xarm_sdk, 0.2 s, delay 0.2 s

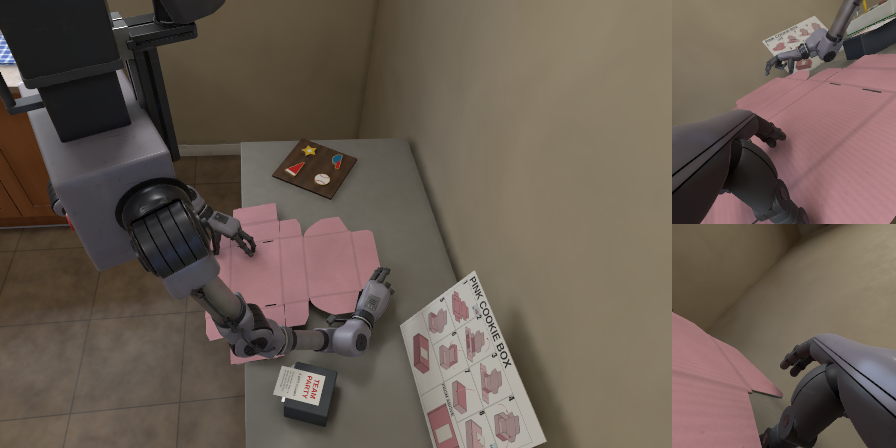R 561 -207 72, 68 38 -63, 52 35 78, 83, tips 15 -2 125, 25 96 126, 5 96 125, -11 40 66, -27 38 59. L 264 150 9, 10 -31 -95, -74 61 -28, 96, tips 16 14 123, 26 -105 124, 5 -106 125, -11 -40 66, -27 -38 60. Base. Camera -33 -747 1252, 39 52 -76, 85 -52 8
right.set_servo_cartesian([560.7, -207.3, 71.8, 129.0, 2.3, 121.1])
right.set_gripper_position(734)
right.move_thumb(15.1, -2.0, 124.6)
right.move_index(25.0, 95.9, 125.7)
right.move_middle(5.0, 95.7, 125.2)
right.move_ring(-11.3, 40.1, 66.0)
right.move_little(-27.1, 37.7, 59.1)
left.set_servo_cartesian([263.5, 149.8, 9.2, -163.6, -9.6, -132.4])
left.set_gripper_position(850)
left.move_thumb(15.6, 13.6, 122.6)
left.move_index(25.9, -105.5, 124.4)
left.move_middle(5.0, -106.4, 125.1)
left.move_ring(-11.3, -40.1, 66.5)
left.move_little(-27.1, -37.7, 60.0)
base.move(0.0, 0.0, 0.0)

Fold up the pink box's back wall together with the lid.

right.set_servo_cartesian([562.6, -208.6, 71.8, 129.0, 2.3, 121.1])
right.set_gripper_position(731)
right.move_thumb(15.2, -2.0, 124.6)
right.move_index(25.3, 95.7, 125.7)
right.move_middle(5.0, 95.6, 125.2)
right.move_ring(-11.1, 40.1, 65.9)
right.move_little(-26.9, 37.7, 59.5)
left.set_servo_cartesian([264.3, 149.3, 7.5, -163.7, -9.7, -132.3])
left.set_gripper_position(793)
left.move_thumb(14.6, 9.7, 123.5)
left.move_index(25.9, -105.4, 124.4)
left.move_middle(5.0, -106.2, 125.3)
left.move_ring(-11.1, -39.4, 66.9)
left.move_little(-27.1, -38.1, 60.6)
base.move(0.1, 0.0, 0.0)
